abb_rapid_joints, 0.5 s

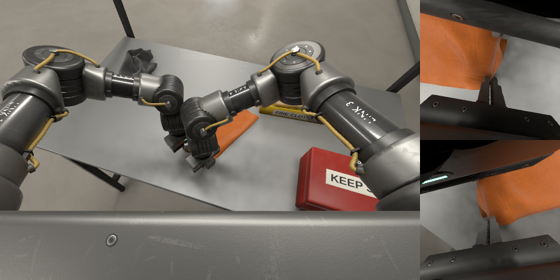R joints 78 -7 -114 99 -70 -21 155, 378 26 21, 10 2 -100, 66 -75 5, 3. L joints 76 14 -109 99 -67 -19 35, 447 92 14, 4 -4 -100, -66 75 -6, 5. Torso joints 795. Base. Head 0 61. Camera 115 0 673, 48 0 -87, 0 -100 0
T_ROB_R: MoveAbsJ [77.8,-7.5,-114.1,99.0,-70.0,-21.1,154.6], vmax, fine, tool0;
T_ROB_R: g_MoveTo 2.7;
T_ROB_L: MoveAbsJ [76.3,13.9,-109.0,98.9,-67.1,-18.7,34.9], vmax, fine, tool0;
T_ROB_L: g_MoveTo 4.6;
Set_torso [795.1];
Set_base [0.0,0.0,0.0];
Set_head [0.1,61.0];

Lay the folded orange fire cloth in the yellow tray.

T_ROB_R: MoveAbsJ [78.1,-6.6,-114.0,99.5,-69.9,-21.0,154.2], vmax, fine, tool0;
T_ROB_R: g_MoveTo 0.4;
T_ROB_L: MoveAbsJ [76.6,14.2,-108.4,99.2,-67.3,-17.8,35.2], vmax, fine, tool0;
T_ROB_L: g_MoveTo 0.0;
Set_base [0.1,0.0,0.0];
